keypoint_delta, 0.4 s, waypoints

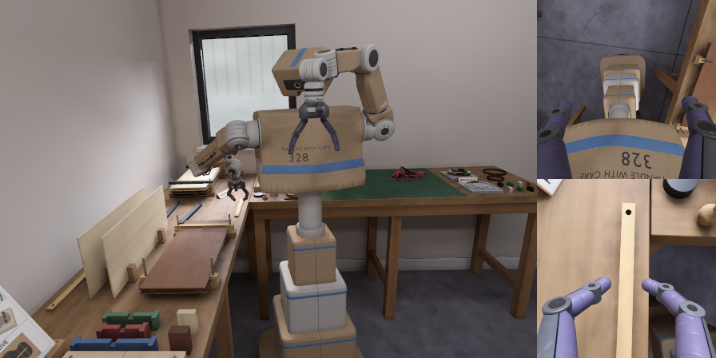R -190 634 1750, 2 89 46, 100 1 -5, 36, tips 0 -27 146, 0 26 147. L 134 222 1049, 0 100 0, -99 0 -11, 126, tips 0 75 146, 0 -74 147. Base. Camera 688, -1 29 96, 100 5 0

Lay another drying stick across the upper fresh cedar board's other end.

R499536498513499501488499502t500506500i500494500 L500500500 B500500500
